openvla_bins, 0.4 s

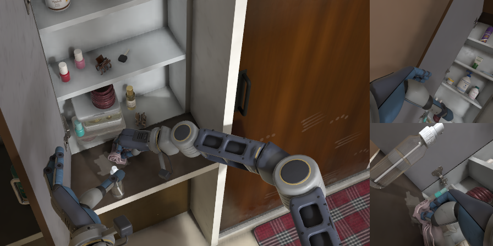R -171 78 1631, -46 39 80, -86 -43 -28, 2, tips 17 28 105, 19 45 106, 2 41 105, -11 38 102. L -149 65 957, 28 -70 66, 94 33 -5, 81, tips 13 10 103, 18 -89 104, 3 -89 105, -11 -90 102. Camera 1404, 1 -58 -82

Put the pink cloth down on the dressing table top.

140 117 114 123 153 158 0 128 128 128 128 128 128 128 128 128 128 128 128 128 128 128 128 128 128 255 128 128 128 128 128 128 128 128 128 128 128 128
